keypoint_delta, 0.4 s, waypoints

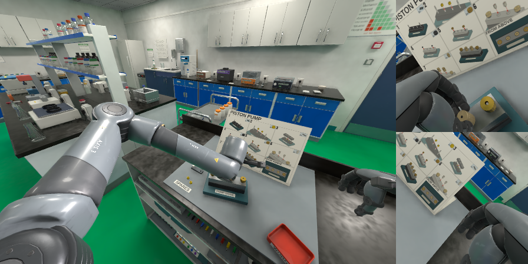R 444 359 224, 0 100 0, 40 0 92, 57, tips 17 10 124, 27 83 125, 6 84 125, -16 84 121. L 158 464 402, -1 100 -9, -28 -9 -95, 13, tips 17 -31 123, 25 -60 124, 6 -61 124, -14 -42 57. Base. Camera 584, 0 52 85, 100 0 0

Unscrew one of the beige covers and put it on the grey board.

R500500500t500500500i500500500m500500500r500500500 L494500501530499496490501505t499500500i500499500m500498500r500501501 B500500500
